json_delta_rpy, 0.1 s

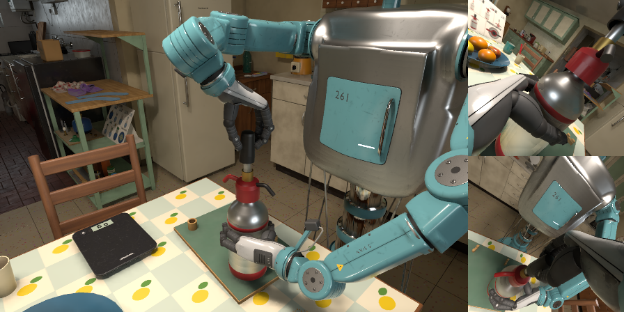R 451 -32 352, -1 0 -100, -97 26 1, 22, tips 15 29 124, 24 67 125, 7 66 125. L 446 -40 133, -48 -86 -17, -87 49 0, 88, tips 15 6 124, 21 -98 125, 4 -96 127. Base. Camera 814 421 594, -53 -73 -42, -80 59 -2

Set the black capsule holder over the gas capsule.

{"right": {"position": {"x": 0.3, "y": -0.1, "z": -3.8}, "grip": 0.08}, "left": {"grip": 0.77}}
